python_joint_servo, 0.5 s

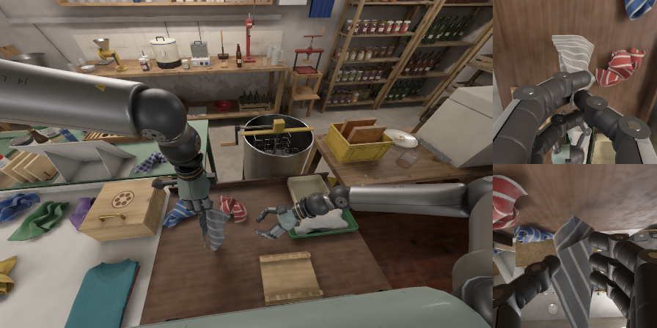R joints 71 62 -114 114 -16 17 -46, 394 -95 143, 0 82 -57, -100 0 0, 28, tips 0 -24 145, 23 22 147, 0 22 146, -23 22 147. L joints 121 27 -108 128 -71 20 8, 397 92 341, 0 1 -100, 100 -3 0, 0, tips 0 8 145, 23 5 144, 0 -10 149, -23 4 144. Torso joints 851. Base. Camera 134 -10 778, 68 -7 -73, -11 -99 0
right.servo_j([1.245, 1.085, -1.996, 1.996, -0.279, 0.290, -0.808])
right.gripper.move(0.028)
right.move_thumb(0.000, -0.024, 0.145)
right.move_index(0.023, 0.022, 0.147)
right.move_middle(0.000, 0.022, 0.146)
right.move_ring(-0.023, 0.022, 0.147)
left.servo_j([2.118, 0.470, -1.881, 2.232, -1.240, 0.346, 0.146])
left.gripper.move(0.000)
left.move_thumb(0.000, 0.008, 0.145)
left.move_index(0.023, 0.005, 0.144)
left.move_middle(0.000, -0.010, 0.149)
left.move_ring(-0.023, 0.004, 0.144)
torso.move(0.851)
base.move(0.000, 0.000, 0.000)

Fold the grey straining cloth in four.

right.servo_j([1.191, 1.054, -1.977, 1.953, -0.199, 0.355, -0.808])
right.gripper.move(0.025)
right.move_thumb(0.000, -0.022, 0.145)
right.move_index(0.023, 0.020, 0.146)
right.move_middle(0.000, 0.021, 0.146)
right.move_ring(-0.023, 0.021, 0.147)
left.servo_j([2.135, 0.472, -1.904, 2.231, -1.214, 0.352, -0.020])
left.move_thumb(0.000, -0.004, 0.140)
left.move_index(0.023, 0.006, 0.144)
left.move_middle(0.000, 0.003, 0.144)
